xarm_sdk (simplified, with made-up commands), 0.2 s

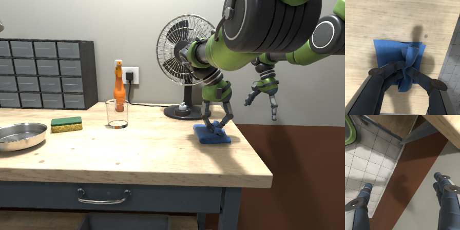R 492 -503 921, 19 -11 -98, 95 -22 21, 126, tips 0 -75 146, 12 74 147, -12 74 147. L 467 -116 937, 0 0 -100, -72 -70 0, 0, tips 0 15 144, 12 -2 145, -12 -1 146. Camera 83 448 1180, 68 -67 -29, -69 -72 2
right.set_servo_cartesian([491.5, -503.4, 920.9, 167.7, 3.8, 76.4])
right.set_gripper_position(850)
right.move_thumb(0.0, -74.8, 145.6)
right.move_index(11.5, 73.6, 146.7)
right.move_middle(-11.5, 73.6, 146.7)
left.set_servo_cartesian([466.9, -116.2, 937.0, 179.9, 0.0, -45.8])
left.set_gripper_position(0)
left.move_thumb(0.0, 14.8, 143.8)
left.move_index(11.5, -1.5, 144.9)
left.move_middle(-11.5, -1.2, 145.7)

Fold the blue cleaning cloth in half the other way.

right.set_servo_cartesian([491.5, -503.5, 920.9, 167.7, 3.8, 76.4])
left.set_servo_cartesian([457.5, -124.9, 937.6, 179.9, 0.0, -45.9])
left.set_gripper_position(209)
left.move_thumb(0.0, 29.2, 145.2)
left.move_index(11.5, -27.8, 146.8)
left.move_middle(-11.5, -28.0, 146.7)
